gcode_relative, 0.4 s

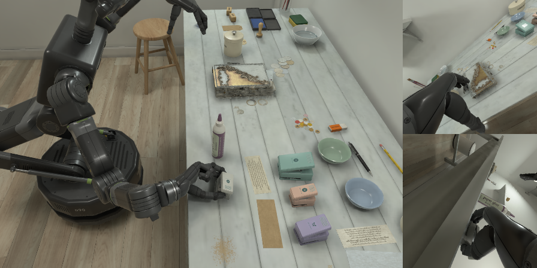R 620 -546 779, 97 -16 -21, 16 99 0, 49, tips 13 15 124, 23 79 126, 6 79 125, -10 43 56, -22 42 51. L 536 -51 989, 0 0 -100, -100 0 0, 96, tips 15 12 123, 21 -106 124, 4 -106 125, -13 -107 122, -28 -104 102. Camera 536 -1036 1503, 4 69 -72, 100 -5 0

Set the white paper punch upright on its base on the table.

T1 G91 G1 X-4.2 Y0.6 Z-4.2 A0.0 B0.0 C0.0 S34.2
T1 M100 (thumb) 0.3 0.0 0.9
